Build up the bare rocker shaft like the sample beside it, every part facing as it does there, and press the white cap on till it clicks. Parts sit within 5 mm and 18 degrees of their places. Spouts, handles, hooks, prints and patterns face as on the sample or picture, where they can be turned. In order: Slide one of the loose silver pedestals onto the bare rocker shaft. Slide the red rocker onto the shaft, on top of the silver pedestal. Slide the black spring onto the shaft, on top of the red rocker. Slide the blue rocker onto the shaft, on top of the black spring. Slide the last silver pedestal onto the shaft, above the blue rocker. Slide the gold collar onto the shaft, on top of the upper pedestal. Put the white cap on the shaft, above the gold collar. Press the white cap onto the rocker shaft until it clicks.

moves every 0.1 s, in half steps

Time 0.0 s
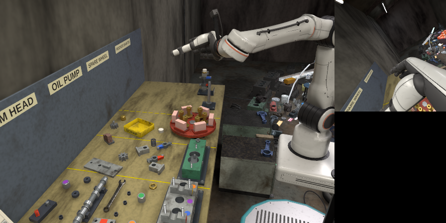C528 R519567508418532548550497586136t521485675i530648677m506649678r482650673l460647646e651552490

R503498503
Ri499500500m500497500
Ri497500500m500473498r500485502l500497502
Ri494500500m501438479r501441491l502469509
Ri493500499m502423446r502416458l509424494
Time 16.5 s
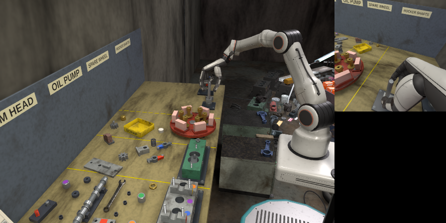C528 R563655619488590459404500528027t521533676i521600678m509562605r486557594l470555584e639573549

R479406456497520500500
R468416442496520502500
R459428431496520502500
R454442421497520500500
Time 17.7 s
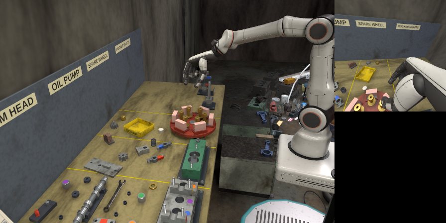C528 R530629568468588464426501567027t521533676i521600678m509562605r486557594l470555584e651553504

R447500408497520503500
R450504410497518503500
R453508416499516504500
R457512421497516503500
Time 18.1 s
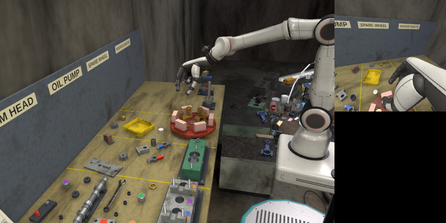C528 R520630552463587468434500576027t521533676i521600678m509562605r486557594l470555584e654552497

R462514428497516503500
R465516433497516503500
R468516433497514503500
R469518434497514503500
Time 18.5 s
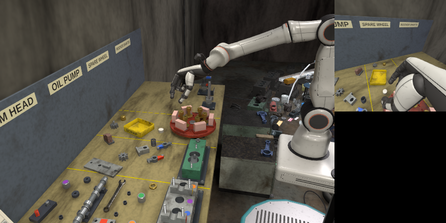C528 R510634535457586472445500583027t521533676i521600678m509562605r486557594l470555584e654552496

R469522437497514503500
R469524437497512503500
R471528436497514503500
R470532433497516503500
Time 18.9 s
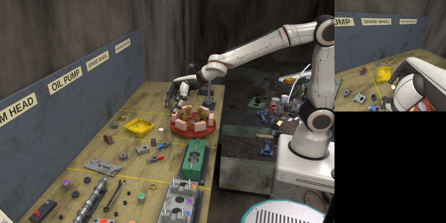C528 R503640521453585476454500589027t521533676i521600678m509562605r486557594l470555584e650552496

R470538427497516503500
R470546422497518503500
R472556419497518503500
R475562418497518503500
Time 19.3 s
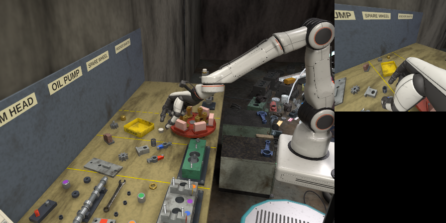C528 R496652504449584482467500594027t521533676i521600678m509562605r486557594l470555584e639554493

R480566422499518504500
R484570426499518504500
R491570437499518502500
R494562448499516502500
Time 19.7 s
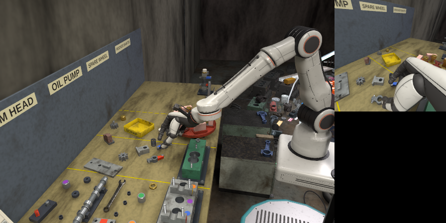C528 R492667489445583490480499598027t521533676i521600678m509562605r486557594l470555584e624560486

R497544463499510502500
R498526477499506502500
R502510491
hold
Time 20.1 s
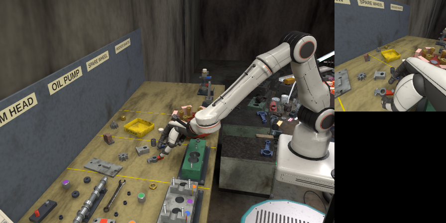C528 R491672485444582492485499599027t521533676i521600678m509562605r486557594l470555584e619563482

hold
R502498501
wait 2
R503498503
R505498504
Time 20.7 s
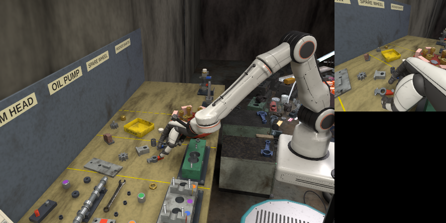C528 R491672485444582491484500599027t521533676i521600678m509562605r486557594l470555584e619563482

hold
hold
R495502503t500501500i500498500
R486508504i500497500
